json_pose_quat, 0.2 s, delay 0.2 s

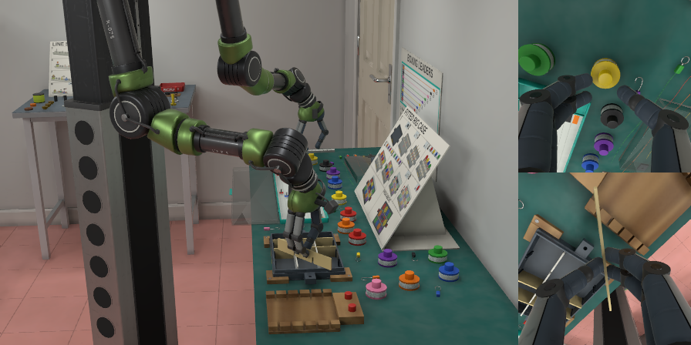R 493 -139 101, -3 -6 -100, -26 -96 7, 0, tips 0 -8 144, 12 7 147, -12 7 146. L 127 689 67, 0 0 -100, 70 71 0, 28, tips 0 23 146, 12 -22 147, -12 -22 147. Base. Camera 1071 -1347 721, -47 83 -32, 87 48 -3
{"right": {"position": [0.493, -0.139, 0.101], "rotation": [0.033, 0.991, -0.133, -0.009], "gripper": 0.000, "thumb": [0.000, -0.008, 0.144], "index": [0.012, 0.007, 0.147], "middle": [-0.012, 0.007, 0.146]}, "left": {"position": [0.127, 0.689, 0.067], "rotation": [0.000, 0.381, 0.924, -0.001], "gripper": 0.028, "thumb": [0.000, 0.023, 0.146], "index": [0.012, -0.022, 0.147], "middle": [-0.012, -0.022, 0.147]}, "base": [0.000, 0.000, 0.000]}

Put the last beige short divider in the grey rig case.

{"right": {"position": [0.465, -0.068, 0.097], "rotation": [0.052, 0.985, 0.161, -0.019], "thumb": [0.000, 0.005, 0.138], "index": [0.012, -0.005, 0.141], "middle": [-0.012, -0.002, 0.142]}}
